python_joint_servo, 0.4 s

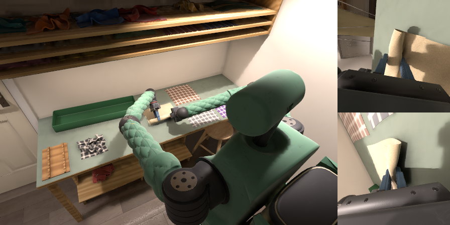R joints 71 46 -102 111 19 -67 3, 797 -192 32, 70 -6 -71, -71 6 -70, 14. L joints 71 2 -91 45 108 -113 -49, 810 -72 34, -74 7 -67, 67 -6 -74, 33. Torso joints 701. Base. Camera -77 426 1045, 61 -41 -68, -52 -85 4
right.servo_j([1.243, 0.805, -1.772, 1.940, 0.339, -1.169, 0.049])
right.gripper.move(0.014)
left.servo_j([1.246, 0.036, -1.596, 0.778, 1.885, -1.968, -0.852])
left.gripper.move(0.033)
torso.move(0.701)
base.move(0.000, 0.000, 0.000)

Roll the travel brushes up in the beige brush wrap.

right.servo_j([1.242, 0.805, -1.771, 1.940, 0.338, -1.168, 0.052])
right.gripper.move(0.011)
left.servo_j([1.248, 0.053, -1.589, 0.816, 1.886, -1.957, -0.829])
left.gripper.move(0.051)
